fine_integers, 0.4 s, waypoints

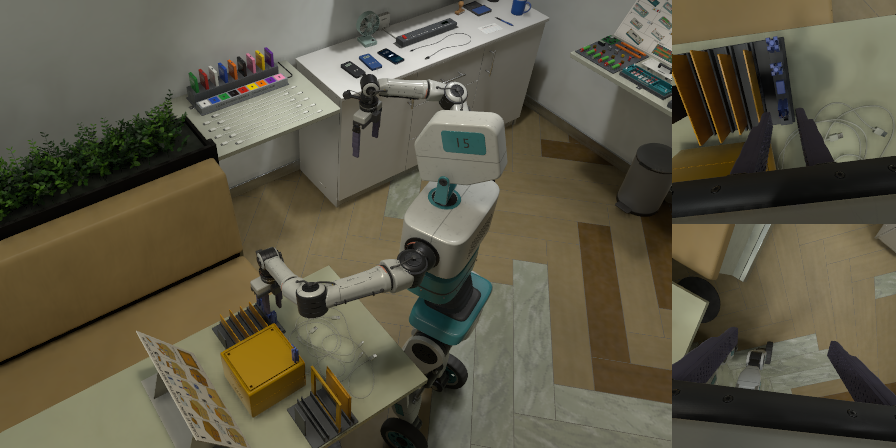R 500 -259 393, 0 0 -100, 0 -100 0, 128. L 473 378 112, 0 0 -100, -36 -93 0, 34. Base. Camera -399 1376 1906, 37 -59 -72, -84 -55 2
50019,-25865,39264,-31415,-3,-9,12800,47295,37811,11157,30868,-5762,17,3408,0,0,0

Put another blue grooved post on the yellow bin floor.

50064,-25857,39233,-31416,-3,-3,12800,47404,37789,7312,30876,-5761,43,3408,-1,4,0
